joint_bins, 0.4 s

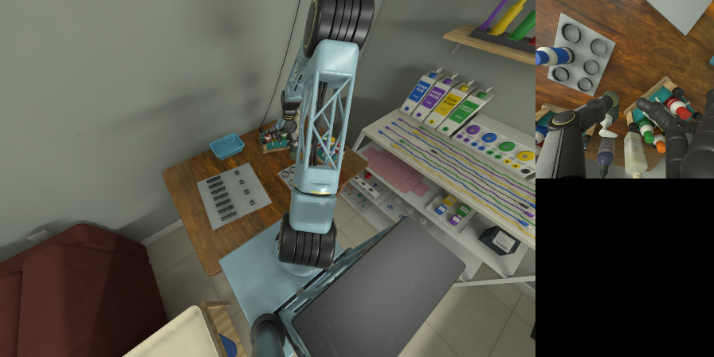R joints 42 38 10 107 -7 34 -51, 597 -361 191, 4 1 -100, 92 38 4, 38, tips 0 -32 176, 30 124 157, 0 30 178, -30 122 160. Torso joints 568. Camera -1 163 948, 47 -32 -82, -56 -83 0

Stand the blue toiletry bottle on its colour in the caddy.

150 111 128 169 128 104 114 64 128 128 128 128 128 128 128 128 128 128 128 128 128
